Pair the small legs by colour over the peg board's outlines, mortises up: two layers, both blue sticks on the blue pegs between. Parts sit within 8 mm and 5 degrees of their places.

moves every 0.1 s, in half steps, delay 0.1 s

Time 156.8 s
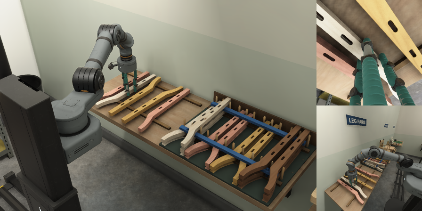C535 R446782688499600501574501432044e436677639

hold
R500476500
R503450499498500499500
R511416492
R522398480
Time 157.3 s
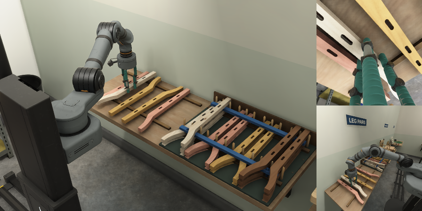C535 R447772687500600500574500432044e435670636

R549410456
R573438433
R589470419
R594488414
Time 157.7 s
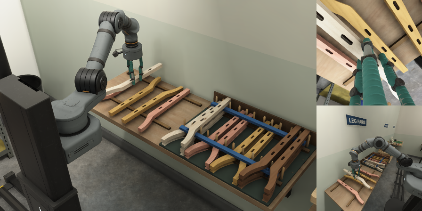C535 R461758674500600500574500432044e444656625

R593498412
R593498412
R593498412
R592498413
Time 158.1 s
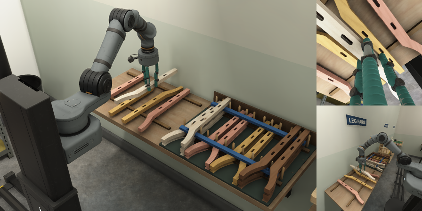C535 R482758655500600500574500432044e458650613

R592498413
R594498414
R592498413
R592500413
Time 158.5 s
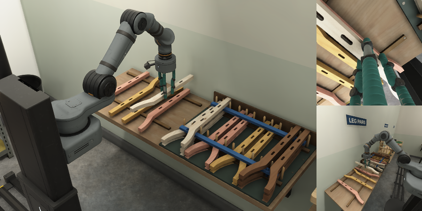C535 R502758636500600500574500432044e471649601

R591498415
R593498416
R592502418
R586506421
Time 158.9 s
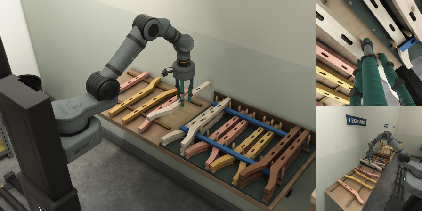C535 R523758617500600499574500432044e483652589

R566510438
R544512460
R520508484
R504502497
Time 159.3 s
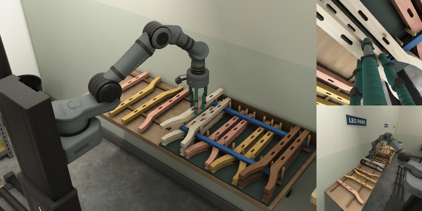C535 R533761608500600500574500432044e490655583

hold
hold
R500498500502500501500
hold
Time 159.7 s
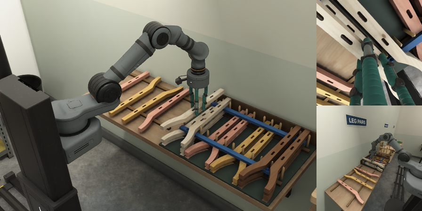C535 R533761608500600500574500432044e490655583

R500506500
R501522503502500501500
R503534504
R502538501
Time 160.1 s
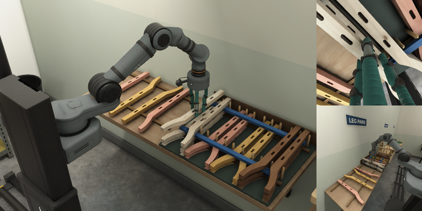C535 R533765608499600501574501432044e492658584

R500532500
R498526499
R498516499
R500508500
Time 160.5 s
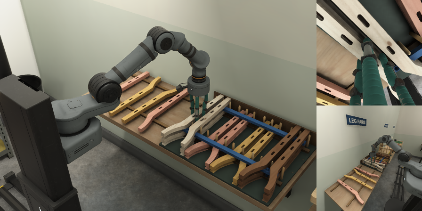C535 R533771608500600501574501432044e493661585

hold
hold
R502500501
hold
hold
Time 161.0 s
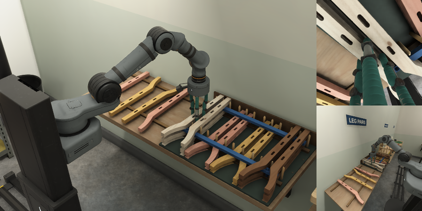C535 R533771608500600501574501432044e493661585

hold
R500498500
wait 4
R500500500500500500510
R500500500500500500508
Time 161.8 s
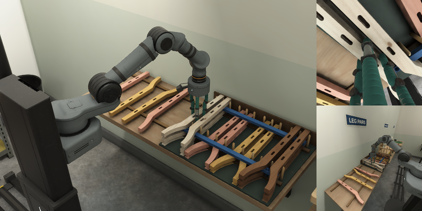C535 R534771608500600501574501432044e493661585

hold
hold
R498490499
R498474499
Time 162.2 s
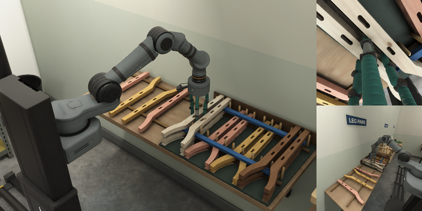C535 R533771608500600501574501432052e493661584

R484456512500500500506
R461446534
R436452559497500501500
R419472574
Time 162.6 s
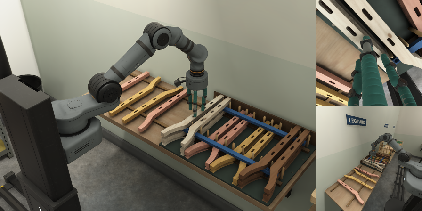C535 R528761613500600501573501432058e486653587

R412492582
R411498581
R409500580
R411500581
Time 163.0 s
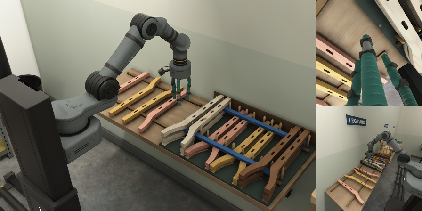C535 R509759631500600500573500432058e473650599

R412500582
R412498582
R411498581
R411500581
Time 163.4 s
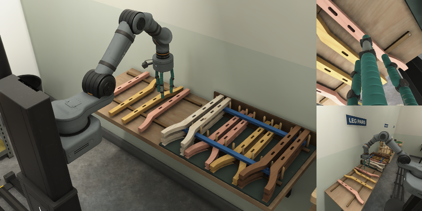C535 R489758649499600500573500432058e461650611

R411502581
R411502581
R415512577
R421532571
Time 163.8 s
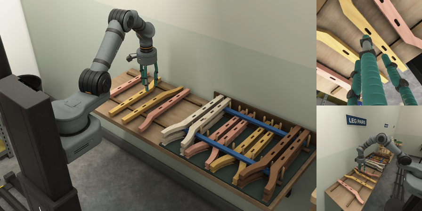C535 R472759664499600500573500432058e452653620

R440546556
R467548532
R490536510
R500516500
